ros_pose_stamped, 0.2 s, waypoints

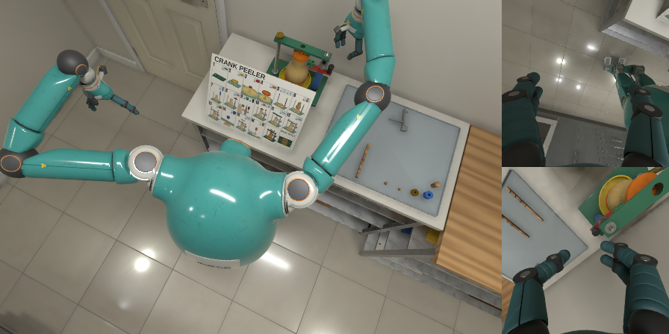R 575 -340 319, 0 0 -100, 82 58 0, 45, tips 0 -32 145, 12 30 146, -12 30 147. L 232 430 277, 0 0 -100, 0 -100 0, 126, tips 0 75 145, 12 -74 147, -12 -74 147. Base. Camera -169 -118 1131, 30 5 -95, 16 -99 0
right_pose: {position: {x: 0.5747, y: -0.3404, z: 0.3189}, orientation: {x: 0.460, y: 0.888, z: -0.001, w: 0.002}}
right_gripper: {position: 0.0446}
right_thumb: {thumb_x: 0.0000, thumb_y: -0.0315, thumb_z: 0.1451}
right_index: {index_x: 0.0115, index_y: 0.0299, index_z: 0.1465}
right_middle: {middle_x: -0.0115, middle_y: 0.0305, middle_z: 0.1466}
left_pose: {position: {x: 0.2317, y: 0.4297, z: 0.2771}, orientation: {x: 1.000, y: 0.000, z: -0.001, w: 0.000}}
left_gripper: {position: 0.1261}
left_thumb: {thumb_x: 0.0000, thumb_y: 0.0751, thumb_z: 0.1454}
left_index: {index_x: 0.0115, index_y: -0.0740, index_z: 0.1466}
left_middle: {middle_x: -0.0115, middle_y: -0.0740, middle_z: 0.1466}
base: {forward: 0.0000, left: 0.0000, turn_left: 0.000}

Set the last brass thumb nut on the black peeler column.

right_pose: {position: {x: 0.5639, y: -0.3511, z: 0.3124}, orientation: {x: 0.462, y: 0.887, z: 0.001, w: 0.001}}
right_gripper: {position: 0.0444}
right_thumb: {thumb_x: 0.0000, thumb_y: -0.0326, thumb_z: 0.1451}
right_index: {index_x: 0.0115, index_y: 0.0302, index_z: 0.1465}
right_middle: {middle_x: -0.0115, middle_y: 0.0306, middle_z: 0.1466}
left_pose: {position: {x: 0.2318, y: 0.4302, z: 0.2777}, orientation: {x: 1.000, y: 0.000, z: 0.002, w: 0.000}}
base: {forward: -0.0001, left: -0.0001, turn_left: 0.000}
